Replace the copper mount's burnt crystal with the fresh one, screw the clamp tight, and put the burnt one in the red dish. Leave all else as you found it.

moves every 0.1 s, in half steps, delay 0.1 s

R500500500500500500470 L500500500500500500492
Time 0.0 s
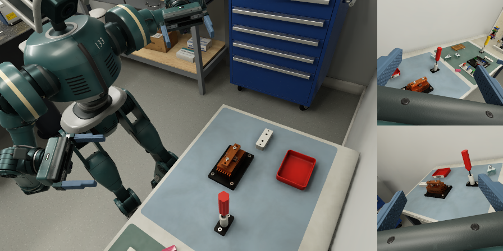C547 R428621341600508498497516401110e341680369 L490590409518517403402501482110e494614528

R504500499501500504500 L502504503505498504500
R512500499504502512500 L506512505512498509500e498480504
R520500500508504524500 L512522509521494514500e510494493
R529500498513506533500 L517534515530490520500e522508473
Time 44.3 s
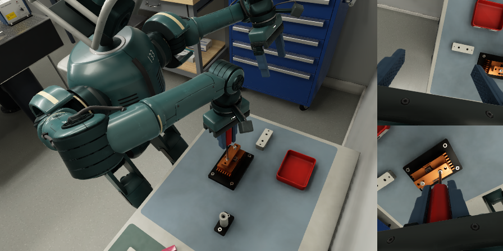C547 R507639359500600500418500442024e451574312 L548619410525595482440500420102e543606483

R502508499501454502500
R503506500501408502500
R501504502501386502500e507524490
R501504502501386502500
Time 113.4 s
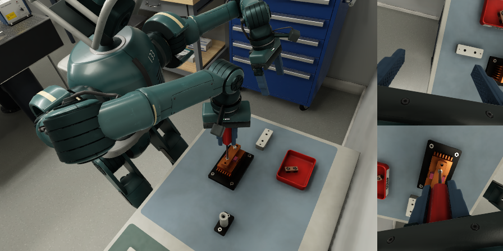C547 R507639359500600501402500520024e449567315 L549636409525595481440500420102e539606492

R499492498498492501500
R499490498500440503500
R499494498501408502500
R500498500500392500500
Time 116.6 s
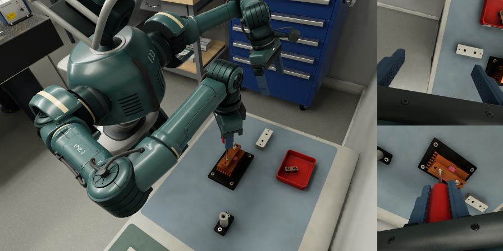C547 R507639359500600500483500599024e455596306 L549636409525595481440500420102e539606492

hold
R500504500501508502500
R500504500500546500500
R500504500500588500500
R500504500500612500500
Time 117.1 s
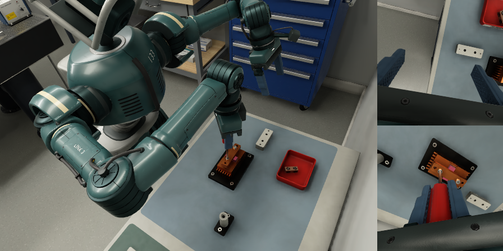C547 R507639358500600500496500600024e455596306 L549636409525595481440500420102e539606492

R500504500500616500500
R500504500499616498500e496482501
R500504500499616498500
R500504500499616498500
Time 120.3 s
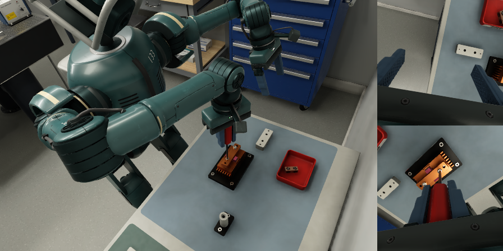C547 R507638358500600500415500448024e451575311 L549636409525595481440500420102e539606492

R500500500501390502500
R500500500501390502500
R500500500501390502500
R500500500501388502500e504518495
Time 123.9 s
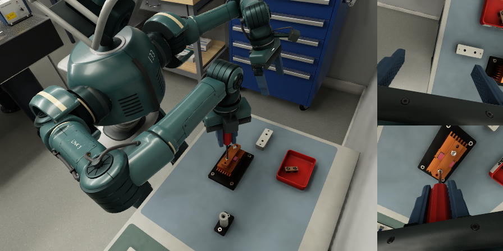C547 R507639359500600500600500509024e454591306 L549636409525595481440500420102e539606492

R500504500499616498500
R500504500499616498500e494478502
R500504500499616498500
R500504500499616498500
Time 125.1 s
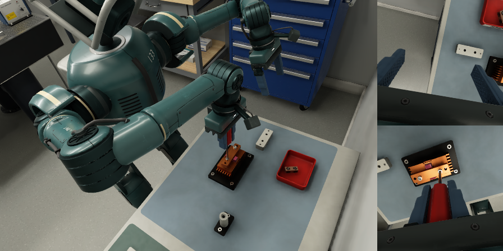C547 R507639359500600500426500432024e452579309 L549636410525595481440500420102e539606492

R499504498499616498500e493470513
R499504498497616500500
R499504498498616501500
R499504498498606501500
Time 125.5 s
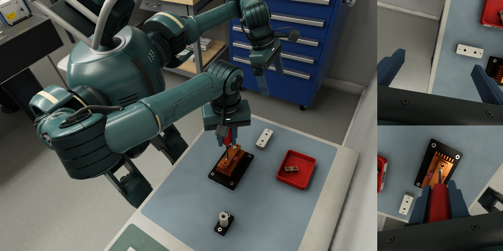C547 R507639359500600500400500508024e450573311 L549636410525595481440500420102e539606492

R499498498498554501500
R499492498498494501500
R499490498498440501500
R499494498498408501500
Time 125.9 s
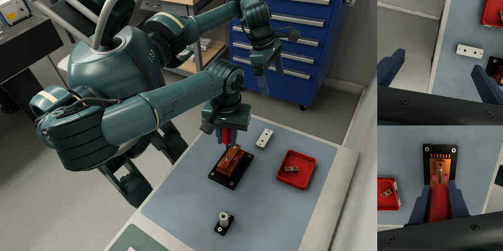C547 R507638358500600500405500531024e449570313 L549636409525595481440500420102e539606492

R500498500501392502500
R503500500501390502500
R501500502501390502500
R500500500501390502500
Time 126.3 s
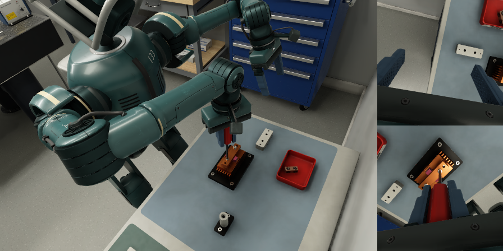C547 R507638358500600500410500456024e451575310 L549636409525595481440500420102e539606492

R500500500501388502500e504520492
R500500500501388502500
R500500500500388500500
R501500502503390500500
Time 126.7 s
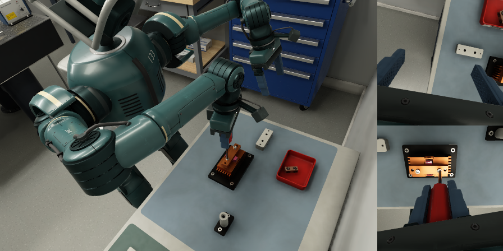C547 R507638358499600500470500405024e452580309 L549636409525595481440500420102e539606492

R500500500501390502500
R500500500501388502500
R500500500500388500500
R498500501501390502500
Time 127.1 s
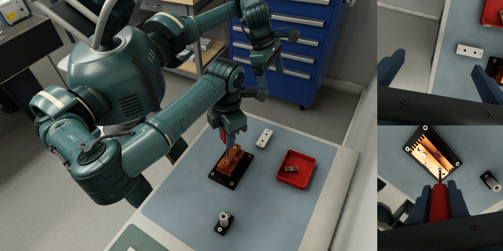C547 R507638358500600500548500412024e453585307 L549636409525595481440500420102e539606492

R500498500501390502500e503512498
R501500502501388502500
R500500500500388500500
R498500501501390502500
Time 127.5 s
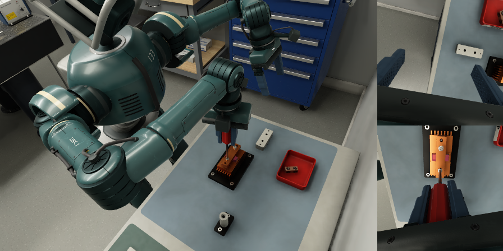C547 R507638359500600500597500474024e454589307 L549636409525595481440500420102e539605492

R500500500501390502500
R500500500501390502500
R500500500501388502500
R500500500501388502500
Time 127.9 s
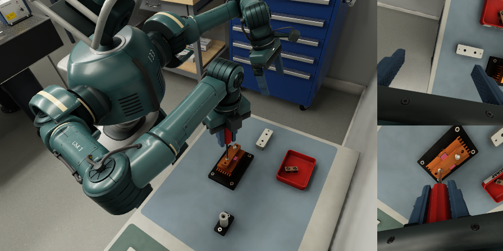C547 R507638358500600500586500551024e455593306 L549636409525595481440500420102e539606492

R500500500500390500500
R500500500500390500500
R498500501501388502500
R500500500501396502500e500504500
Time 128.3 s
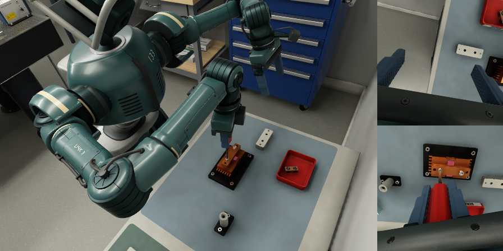C547 R507638359500600500522500598024e456596306 L549636409525595481440500420102e539606492

R500506500500434500500
R500512500
R500510500500496500500
hold
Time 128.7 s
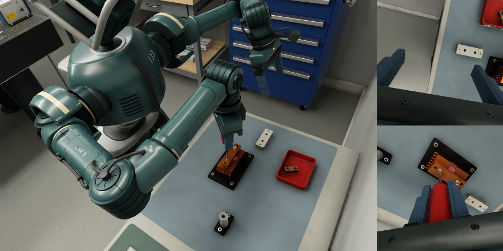C547 R507639358500600500483500599024e456597306 L549636409525595481440500420102e539606492

hold
R500504500500546500500
R500504500500592500500
R500504500500612500500
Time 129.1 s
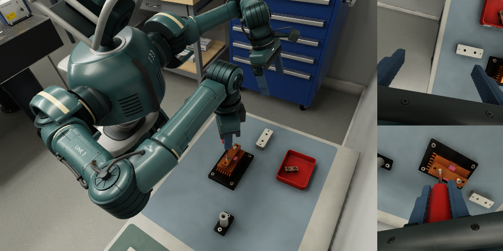C547 R507639358500600500503500600024e456597306 L549636409525595481440500420102e539606492

R500504500500614500500
R500504500500614500500
R500504500500614500500
R500504500499614498500
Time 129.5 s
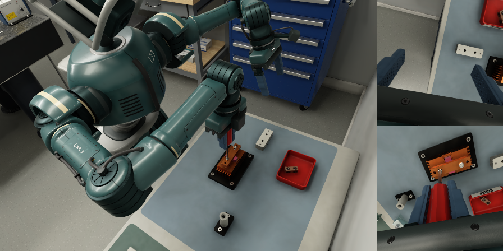C547 R507639358500600500575500566024e455595306 L549636409525595481440500420102e539606492

R500504500499614498500
R500504500499616498500e494482499
R499504498500616500500
R499504498500614500500
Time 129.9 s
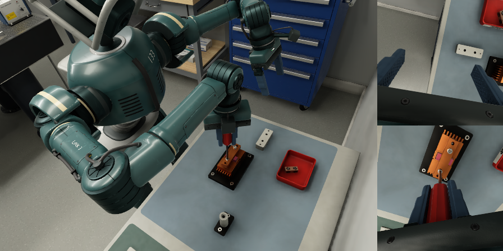C547 R507639359500600500600500490024e455592306 L549636409525595481440500420102e539606492

R499504498499614498500
R499504498499614498500
R499504498500614500500e495478504
R499504498500614500500
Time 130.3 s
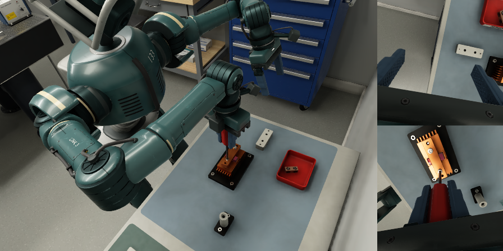C547 R507639358500600500561500421024e454589306 L549636410525595481440500420102e539606492

R500504500497614500500
R500504500497614500500
R499504498498614501500
R499504498500614500500
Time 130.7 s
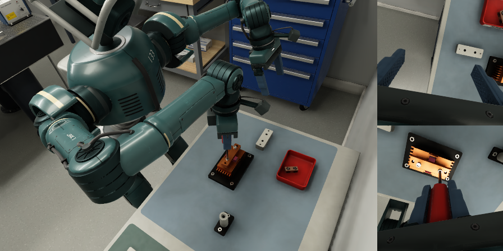C547 R507639359500600500484500401024e453584307 L549636410525595481440500420102e539606492

R499504498499614498500
R499504498497614500500e494472509
R499504498498614501500
R499504498498614501500
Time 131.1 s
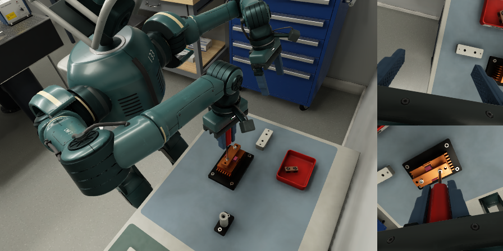C547 R507639359500600500417501445024e451580309 L549636410525595481440500420102e539606492

R499504498498614501500
R499504498497614500500
R499504498497604500500
R499496498498552501500
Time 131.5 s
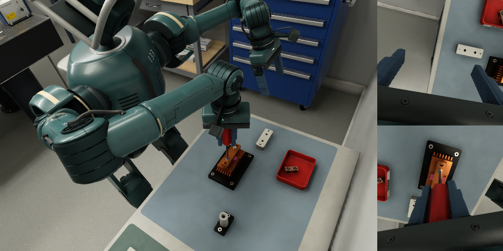C547 R507639359501600501403500523024e450575311 L549636410525595481440500420102e539606492

R499488498498492501500
R499480498498440501500
R500478500500408503500
R501480502501392502500
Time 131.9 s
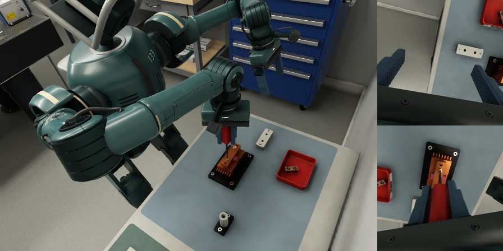C547 R507637358500600500400500509024e450574311 L549636409525595481440500420102e539606492

R502482503501390502500
R502482503501390502500e506512498
R505480506501390502500
R507480510500390500500
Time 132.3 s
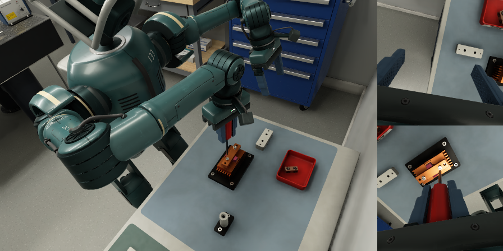C547 R507633359499600500424499435024e451577310 L549636409525595481440500420102e539606492

R509482511500390500500
R510484513501390502500
R510486513501390502500
R511492514501390502500
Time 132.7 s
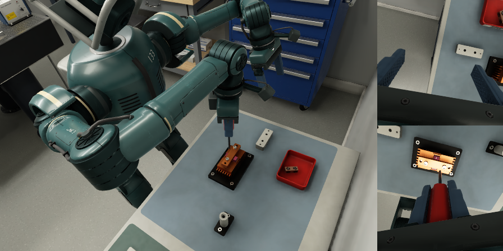C547 R509629361500600500494500400024e454580311 L549636409525595481440500420102e539606492

R511496514501390502500
R511500514501390502500
R511500514501390502500
R511500514501392502500
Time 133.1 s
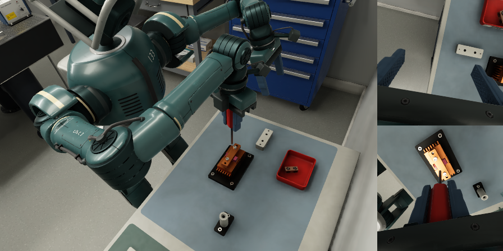C547 R512628364500600500567500426024e458585313 L549636409525595481440500420102e539606492

R508500514502390499500
R507500512503390500500
R507500510501390502500e507502510
R506500508500390503500e503488510
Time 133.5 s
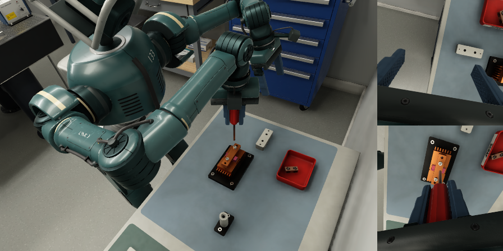C547 R513628367500600501600500496024e461588315 L549636409525595481440500420102e539606492

R504500505500390500500e502492506
R501498502500390500500
R500500500501390502500e500500500
R498500501501390502500e498492501
